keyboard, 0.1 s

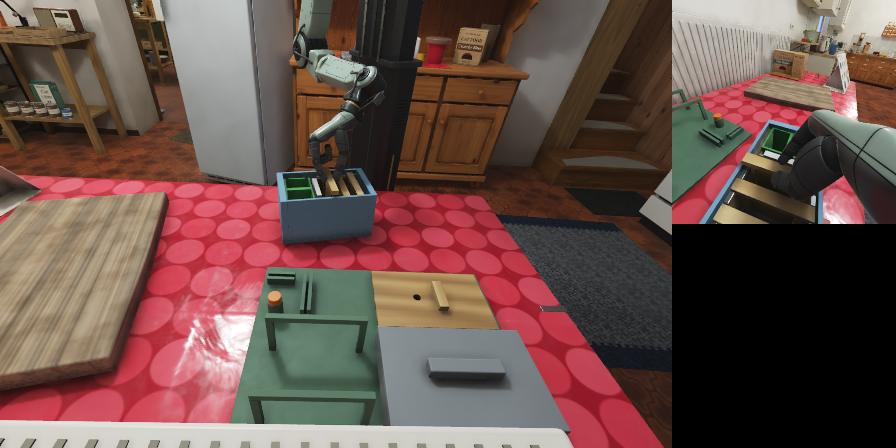R 3 383 718, 9 88 -46, -98 -1 -20, 4, tips 20 40 148, 21 71 150, 8 54 76, -14 52 68. Base. Camera 539, 3 60 80, 100 -5 0

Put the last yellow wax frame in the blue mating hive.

> f5 x4
